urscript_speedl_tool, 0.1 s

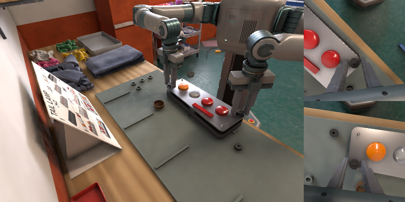R 58 470 722, 0 100 0, 56 0 -83, 36. L 306 470 500, 0 100 0, 100 0 -3, 36. Base. Camera 546, -4 62 78, 100 7 0

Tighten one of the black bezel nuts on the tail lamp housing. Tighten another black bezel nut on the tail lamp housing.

speedl(in_tool([0.000, 0.000, 0.000, 0.01, 0.01, -2.00]), a=5) # right
rq_move(184) # right
speedl(in_tool([0.004, -0.001, -0.002, 0.00, 0.00, -2.04]), a=5) # left
rq_move(184) # left
set_base([0.000, 0.000, 0.00])
